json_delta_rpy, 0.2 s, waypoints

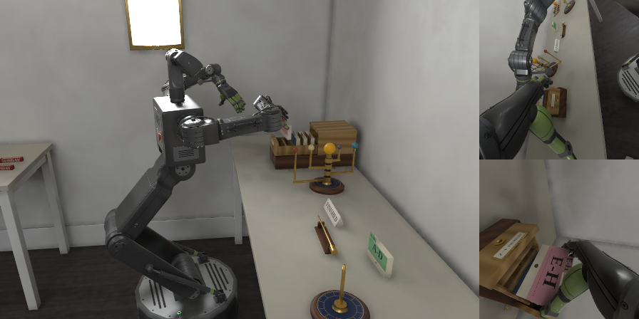R 597 135 215, 73 -21 -65, 27 96 -1, 96, tips 15 -23 118, 21 112 120, 5 110 125, -12 107 121, -29 104 102. L 338 267 284, 20 9 -98, -30 95 3, 96, tips 15 37 107, 21 -130 106, 4 -130 108, -13 -131 104, -30 -124 84. Base. Camera -267 -1623 803, 30 88 -37, 94 -33 -1

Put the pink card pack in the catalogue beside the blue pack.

{"right": {"position": {"x": 3.5, "y": -0.8, "z": -3.3}, "rotation": {"roll": 0.3, "pitch": 0.3, "yaw": -0.5}, "thumb": {"thumb_x": -3.1, "thumb_y": 10.7, "thumb_z": 2.8}, "index": {"index_x": -1.9, "index_y": -11.6, "index_z": 3.8}, "middle": {"middle_x": 1.5, "middle_y": -12.8, "middle_z": 2.4}}, "left": {"position": {"x": 0.0, "y": -0.1, "z": 0.0}, "rotation": {"roll": 0.1, "pitch": 0.0, "yaw": 0.0}, "thumb": {"thumb_x": 0.0, "thumb_y": 0.1, "thumb_z": 0.0}, "index": {"index_x": -0.1, "index_y": 0.0, "index_z": 0.0}, "middle": {"middle_x": 0.1, "middle_y": 0.8, "middle_z": -0.4}, "ring": {"ring_x": 0.1, "ring_y": 0.8, "ring_z": -0.5}, "little": {"little_x": 0.0, "little_y": -0.4, "little_z": -0.7}}}
